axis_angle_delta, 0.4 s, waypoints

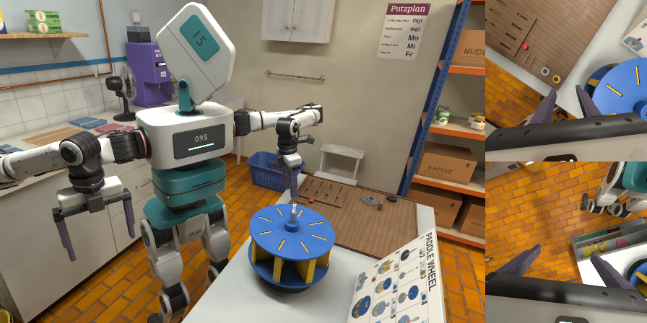R 328 -383 260, 0 0 -100, 0 100 0, 128. L 342 273 199, 8 15 -99, 93 -38 2, 50. Base. Camera 974 -443 768, -72 54 -44, 59 80 3

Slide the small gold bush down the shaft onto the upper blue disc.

right position: 0.0 0.0 0.0; rotation: -1.00 0.05 -0.03 0.1
left position: -2.6 3.8 -9.3; rotation: -0.20 0.02 0.98 43.2
base: 0.0 0.0 0.0
